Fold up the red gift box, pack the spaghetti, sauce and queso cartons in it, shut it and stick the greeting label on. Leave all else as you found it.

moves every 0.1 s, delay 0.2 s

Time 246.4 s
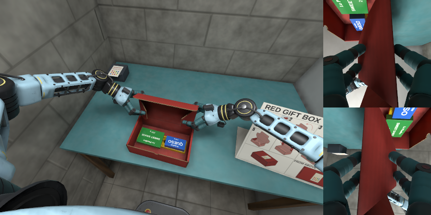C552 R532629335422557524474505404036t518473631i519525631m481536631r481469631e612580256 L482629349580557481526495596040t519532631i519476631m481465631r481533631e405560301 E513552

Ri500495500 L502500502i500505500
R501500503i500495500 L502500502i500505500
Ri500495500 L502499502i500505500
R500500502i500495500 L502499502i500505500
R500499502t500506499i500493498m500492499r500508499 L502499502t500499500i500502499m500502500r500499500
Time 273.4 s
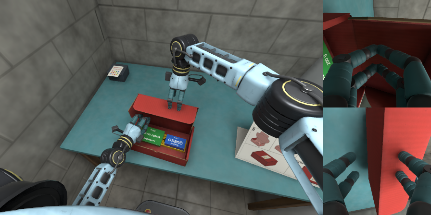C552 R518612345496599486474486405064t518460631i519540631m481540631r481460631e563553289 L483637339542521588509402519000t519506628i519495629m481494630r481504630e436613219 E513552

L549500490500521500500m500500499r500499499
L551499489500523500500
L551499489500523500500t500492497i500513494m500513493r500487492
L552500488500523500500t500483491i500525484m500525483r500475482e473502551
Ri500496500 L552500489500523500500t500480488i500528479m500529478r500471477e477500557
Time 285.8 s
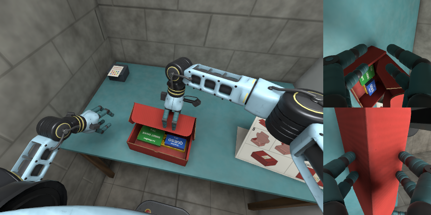C552 R514623329495598482471481406065t519459631i519541631m481540631r481459631e572559288 L442631336533570563532429562029t519523631i519477631m481477631r481523631e408604227 E513552

R498512488504500499500i500498500
R498512488504500499500t500503500m500498500
R498508492503500499500t500505500i500492500m500492500r500509500
Rt500506500i500490500m500490499r500511500
Rm500492499
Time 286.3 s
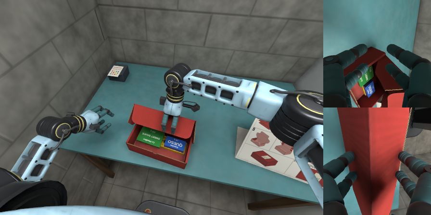C552 R513627327496599487470486406065t519459631i519539631m481539631r481457631e575560287 L442631336533570563532429562029t519523631i519477631m481477631r481523631e407604227 E513552

Ri500496500m500496500r500509500
Rt499503500i500499500m500500501r500506500
R500501496t499501501i500501500m500502501r500504501
R500496498497500501500m500502500r500503501
R501490501496501501500i500501500m500502500r500503501
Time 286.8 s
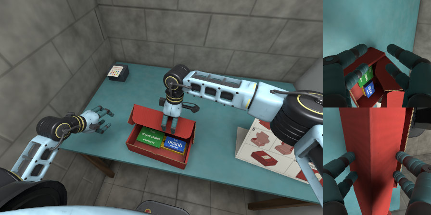C552 R513627327496599488470487406061t519459630i519537631m481536631r481458631e575560287 L442631336533570563532429563029t519523631i519477631m481477631r481523631e407604227 E513552

R502485503495502502500t500502500
R504481505496503502500t500506500i500495500m500495500r500510500
R505478507t500506499i500491499m500491499r500510499
R506476510t500506499i500490499m500490499r500509499
R505474511t500506500i500490499m500490499r500508499
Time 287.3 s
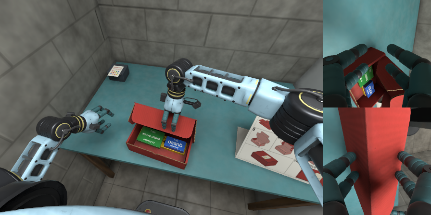C552 R514622328494598483468482407061t518461631i519538631m481538631r481461631e575559287 L442631336533570563532429562029t519523631i519477631m481477631r481523631e408604227 E513552

R505472513
R507465516502500499500t500494500i500509500m500509500r500493500
R511461518504500499500i500513500m500513500
R510469513t500494500i500511500m500511500
Ri500504500m500504500
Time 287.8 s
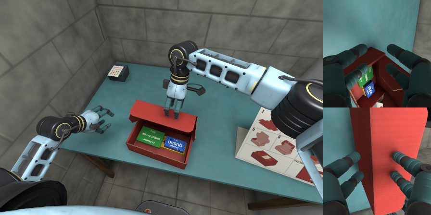C552 R516610334494598483467482407053t518464631i519534631m481534631r481466631e573554288 L442631336533570563532429563029t519523631i519477631m481477631r481523631e408604227 E513552

hold
Rm500499500
hold
R511494496502500501500
R525487492503500501500 L501498498
R540484485505500503500
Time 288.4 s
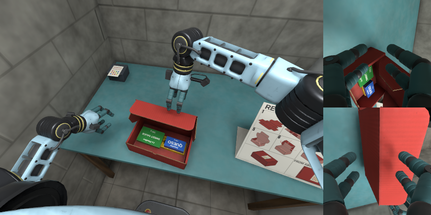C552 R518604336494599486467484407064t518460631i519541631m481540631r481460631e574549288 L442631336533570563532429563029t519523631i519477631m481477631r481523631e408604227 E513552

R548488478505500504500
R551493473504500505500 L505500500500501501500
R552496471503500505500 L510501502500504501500
R550502471503500505500 L514502505500506500500
R548508473503500505500 L516502506500507500500
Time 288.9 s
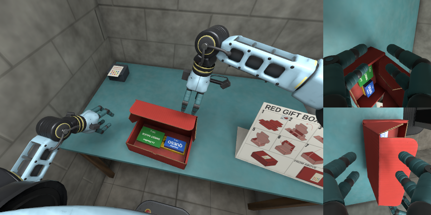C552 R534599330490599493468490406064t518460631i519541631m481540631r481460631e597548279 L443631336533570563533429562029t519523631i519477631m481477631r481523631e407604228 E513552

R538523479503500505500 L517501506500507500500
R526537487502500504500 L517501505500507500500
R514550494502500504500 L517502506500507500500
R507555499502500503500 L517502506500507500500
R504557501502500503500 L516502507500507500500
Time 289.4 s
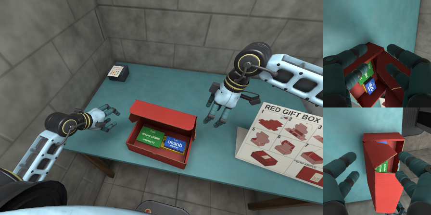C552 R549605322483599497468492406064t518460631i519541631m481540631r481460631e611552268 L449632338538571560538429559029t519523631i519477631m481477631r481523631e406605233 E513552

R503556501502500503500 L516502506500508500500
R503543500 L513501504
R502525499
hold
hold
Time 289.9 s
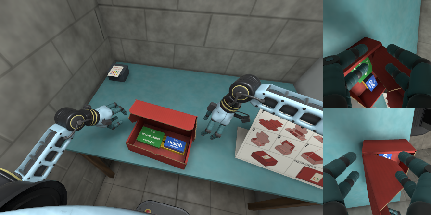C552 R551629322478598499469492405064t518460631i519541631m481540631r481460631e612563265 L456633341544571555545429555029t519523631i519477631m481477631r481523631e405605240 E513552

hold
hold
hold
R497501499 L503500497
R493501498 L505501494
R490502498 L507502492
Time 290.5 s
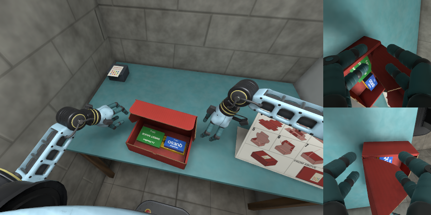C552 R552630322478598500469493405064t518460631i519541631m481540631r481460631e612563265 L457633341545571555545429555029t519523631i519477631m481477631r481523631e406605240 E513552

R489502498 L508502492
R489502498 L508502492
R489502498 L508502492
R489502497 L508502491
R489502497 L507502492
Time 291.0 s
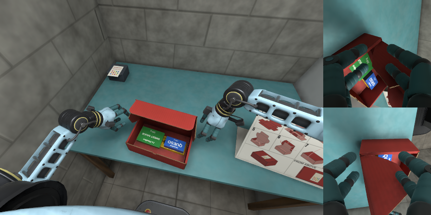C552 R548631322478598500468493405064t518460631i519541631m481540631r481460631e611564266 L459634339544571555545429555029t519523631i519477631m481477631r481523631e407606238 E513552

L505501494
hold
L501500498
hold
hold
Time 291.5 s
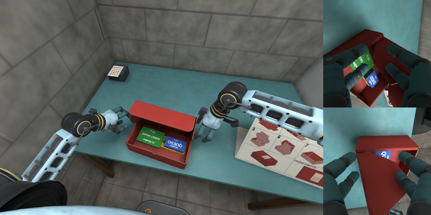C552 R544632321479598500469493405064t518460631i519541631m481540631r481460631e609565268 L462635336545571555545429555029t519523631i519477631m481477631r481523631e408606236 E513552

R498500500
R497501500
hold
R500498499 L498499500
R508487496 L488498502500499500500
R516472494499500498500e511484493 L476497504500497500500
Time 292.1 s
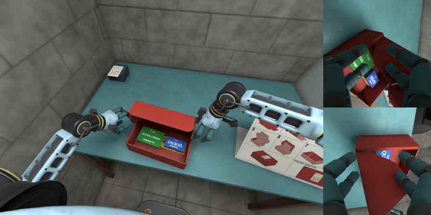C552 R543633321478598500469493405064t518460631i519541631m481540631r481460631e609565268 L462635336545571555545429555029t519523631i519477631m481477631r481523631e408606236 E513552

R515458494499500497500e510477495 L466495501500494500500
R509448494498500496500 L462492495500491500500
R503443496497500495500 L461490491500488500500
R499442497497500495500 L463490490500488500500
R490447501496500495500 L474493493500491500500
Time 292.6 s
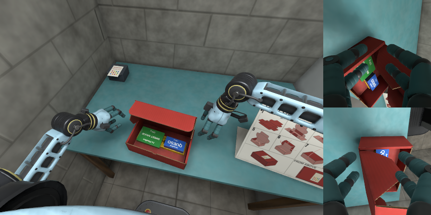C552 R548621320481598500468493405064t518460631i519541631m481540631r481460631e612559266 L452634337542571557541429557029t519523631i519477631m481477631r481523631e405604233 E513552

R478456506496500495500
R464474512495499495500
R454491517495499495500
R447503519496500496500
R445507519496500496500
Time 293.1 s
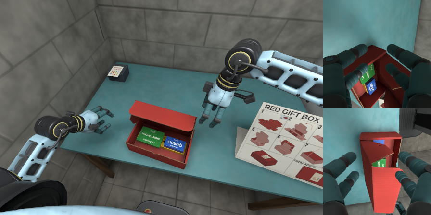C552 R540601322489599494468490406064t518460631i519541631m481540631r481460631e601550277 L442631335535571561535429562029t519523631i519477631m481477631r481523631e405602228 E513552

R445508519497500496500
R448508517497500496500
R463506512
hold
hold
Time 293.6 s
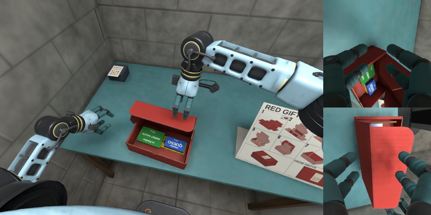C552 R518603330495599486467486407064t518460631i519541631m481540631r481460631e577550287 L442631335535571561535429562029t519523631i519477631m481477631r481523631e405602227 E513552

hold
hold
hold
hold
R500500499
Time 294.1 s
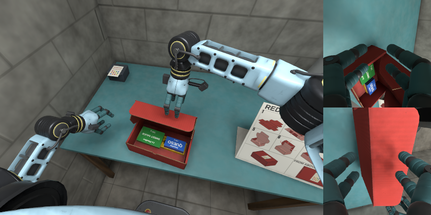C552 R515604331495599487467486407064t518460631i519541631m481540631r481460631e575550288 L442631335535571561535429562029t519523631i519477631m481477631r481523631e405602227 E513552

L500499499
hold
hold
hold
hold
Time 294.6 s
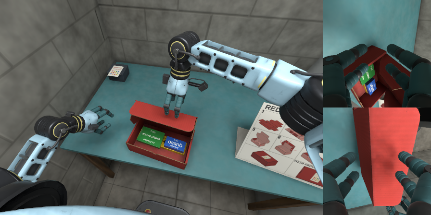C552 R515604332495599487467486407064t518460631i519541631m481540631r481460631e575550287 L442631335535571561535429562029t519523631i519477631m481477631r481523631e405602227 E513552

R500505497
R499511494 L500499498
R499516492
R499517492
R499520493497500501500
R500523496495500502500
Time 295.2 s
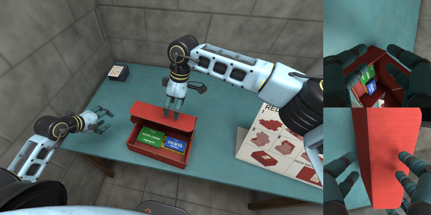C552 R515607330495599487467486407064t518460631i519541631m481540631r481460631e576551287 L442631335535571561535429562029t519523631i519477631m481477631r481523631e405602227 E513552

R500523497494500502500
R500520498495500502500
R500518497496500502500
R500517497496500502500i500499500
R499518494i500498501
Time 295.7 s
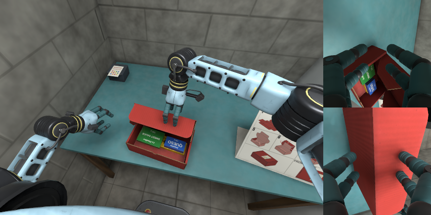C552 R514617329493598480467479408064t518460631i519541631m481541631r481460631e574557287 L442631335535571561535429562029t519523631i519477631m481477631r481523631e405602227 E513552

R498518491m500498501
R497518488
R497518487502500499500m500497501
R497518486507500497500i500496500
R496519484514500495500m500496500
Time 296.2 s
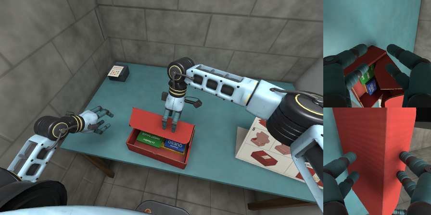C552 R513624326492597477468476409065t518460631i519542631m481542631r481460631e574561287 L442631335535571561535429562029t519523631i519477631m481477631r481523631e405602227 E513552

R495519482519500494500
R495517482520500494500i500495500m500495500
R496512486515500495500
hold
hold
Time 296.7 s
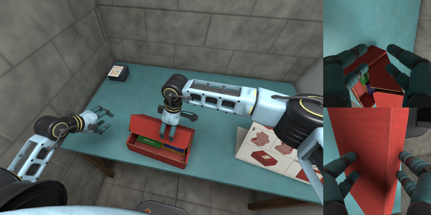C552 R512631321498600495467494406064t518460631i519541631m481541631r481460631e578561286 L442631335535571561535429562029t519523631i519477631m481477631r481523631e405602227 E513552

hold
hold
R500506495506500498500
R498513490512500496500
R496518486517500494500i500498500
